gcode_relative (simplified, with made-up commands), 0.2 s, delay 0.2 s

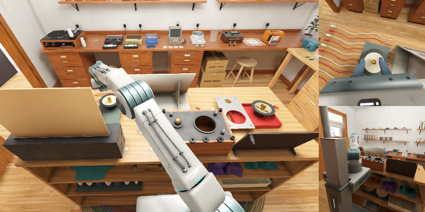R 732 434 169, 51 18 -84, 32 -95 0, 41. Base. Head -3 45. Camera -12 147 737, 71 -4 -70, -5 -100 0

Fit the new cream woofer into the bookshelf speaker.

G91 G1 X-0.1 Y0.3 Z-0.7
